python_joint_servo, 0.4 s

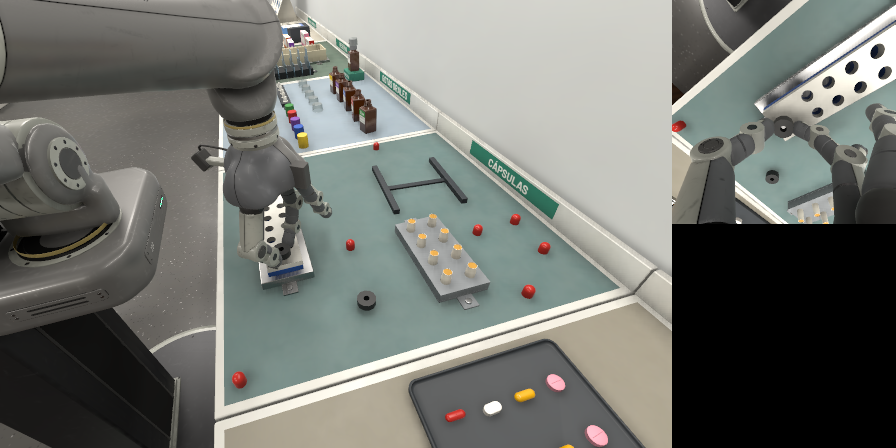R joints 98 60 105 140 -87 91 -35, 360 -97 62, 0 0 -100, 63 78 0, 21, tips 0 -24 175, 30 105 170, 0 20 177, -30 103 173. Torso joints 665. Base. Camera 361 -472 407, 18 74 -65, 96 -28 -6
arm.servo_j([1.710, 1.047, 1.836, 2.446, -1.511, 1.590, -0.619])
arm.gripper.move(0.021)
arm.move_thumb(0.000, -0.024, 0.175)
arm.move_index(0.030, 0.105, 0.170)
arm.move_middle(0.000, 0.020, 0.177)
arm.move_ring(-0.030, 0.103, 0.173)
torso.move(0.665)
base.move(0.000, 0.000, 0.000)

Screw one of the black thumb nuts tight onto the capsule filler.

arm.servo_j([1.713, 1.021, 1.833, 2.445, -1.484, 1.566, 0.147])
arm.gripper.move(0.006)
arm.move_thumb(0.000, -0.012, 0.171)
arm.move_index(0.030, 0.095, 0.177)
arm.move_middle(0.000, 0.002, 0.170)
arm.move_ring(-0.030, 0.109, 0.170)
torso.move(0.664)
